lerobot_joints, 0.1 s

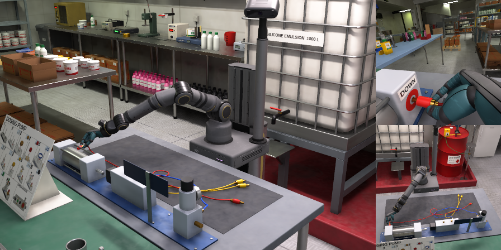R joints 1 55 -39 78 -10 1 111, 645 -329 938, 77 -4 -63, -6 -100 -1, 3, tips 12 28 104, 13 50 105, 5 38 53. Torso joints 528. Base. Camera 1543 1315 1696, -65 -68 -34, -72 70 -2
{"j1.pos": 1.1, "j2.pos": 54.8, "j3.pos": -38.9, "j4.pos": 77.7, "j5.pos": -9.9, "j6.pos": 1.3, "j7.pos": 111.1, "grip.pos": 4, "thumb_x.pos": 12.1, "thumb_y.pos": 27.8, "thumb_z.pos": 103.9, "index_x.pos": 13.2, "index_y.pos": 49.7, "index_z.pos": 105.1, "middle_x.pos": 5.5, "middle_y.pos": 37.9, "middle_z.pos": 53.1, "t1.pos": 528.2, "forward.pos": 0.0, "left.pos": 0.0, "turn_left.pos": 0.0}

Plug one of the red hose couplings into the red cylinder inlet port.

{"j1.pos": 1.1, "j2.pos": 54.9, "j3.pos": -38.9, "j4.pos": 77.4, "j5.pos": -9.9, "j6.pos": 1.4, "j7.pos": 111.1, "grip.pos": 0, "thumb_x.pos": 15.1, "thumb_y.pos": 38.8, "thumb_z.pos": 100.9, "index_x.pos": 15.2, "index_y.pos": 38.8, "index_z.pos": 101.1, "middle_x.pos": 5.4, "middle_y.pos": 37.9, "middle_z.pos": 53.0, "t1.pos": 528.2, "forward.pos": 0.1, "left.pos": 0.1, "turn_left.pos": 0.0}
